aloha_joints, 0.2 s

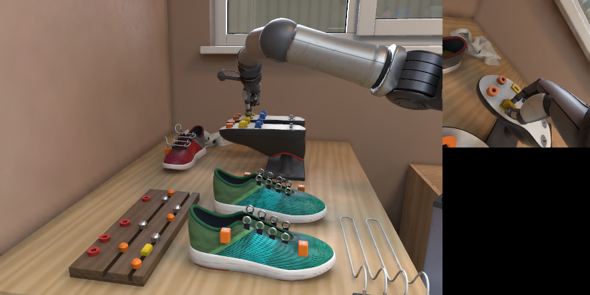R joints 117 49 -97 81 55 -45 26, -24 -695 171, 0 0 -100, -84 -54 0, 2, tips 13 29 104, 13 50 105, 6 38 53, -8 35 47. Torso joints 742. Base. Camera 855 112 382, -66 -70 -27, -73 68 0
[2.049, 0.855, -1.695, 1.411, 0.952, -0.781, 0.449, 0.02, 0.013, 0.029, 0.104, 0.013, 0.050, 0.105, 0.006, 0.038, 0.053, -0.008, 0.035, 0.047, 0.742, 0.000, 0.000, 0.000]

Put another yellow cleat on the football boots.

[2.047, 0.857, -1.690, 1.410, 0.953, -0.780, 0.449, 0.00, 0.015, 0.040, 0.101, 0.015, 0.040, 0.101, 0.006, 0.037, 0.053, -0.008, 0.036, 0.046, 0.742, 0.000, 0.000, 0.000]
